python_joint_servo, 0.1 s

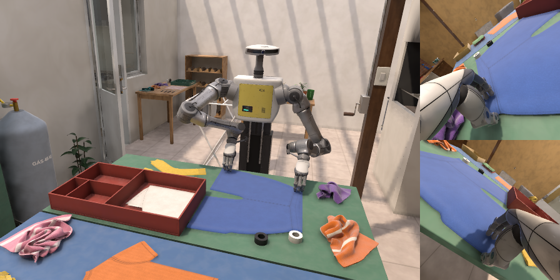R joints 73 33 -104 134 -158 98 -55, 394 -85 823, 8 0 -100, 100 -1 8, 40, tips 14 23 134, 25 79 135, 6 79 135, -11 80 131. L joints -2 33 -19 126 10 -73 34, 514 311 822, 9 -1 -100, -100 0 -9, 40, tips 14 -22 134, 25 -79 136, 6 -79 135, -11 -79 131. Torso joints 751. Base. Camera 2003 248 1595, -90 -26 -34, -28 96 2
right.servo_j([1.268, 0.580, -1.811, 2.338, -2.765, 1.709, -0.966])
right.gripper.move(0.040)
right.move_thumb(0.014, 0.023, 0.134)
right.move_index(0.025, 0.079, 0.135)
right.move_middle(0.006, 0.079, 0.135)
right.move_ring(-0.011, 0.080, 0.131)
left.servo_j([-0.040, 0.584, -0.331, 2.206, 0.166, -1.278, 0.591])
left.gripper.move(0.040)
left.move_thumb(0.014, -0.022, 0.134)
left.move_index(0.025, -0.079, 0.136)
left.move_middle(0.006, -0.079, 0.135)
left.move_ring(-0.011, -0.079, 0.131)
torso.move(0.751)
base.move(0.000, 0.000, 0.000)

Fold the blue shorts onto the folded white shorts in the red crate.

right.servo_j([1.265, 0.577, -1.812, 2.333, -2.767, 1.705, -0.966])
right.move_thumb(0.014, 0.022, 0.134)
right.move_index(0.025, 0.078, 0.135)
right.move_ring(-0.011, 0.079, 0.131)
left.servo_j([-0.041, 0.581, -0.333, 2.202, 0.162, -1.273, 0.591])
left.gripper.move(0.041)
left.move_index(0.025, -0.079, 0.135)
left.move_middle(0.006, -0.080, 0.135)
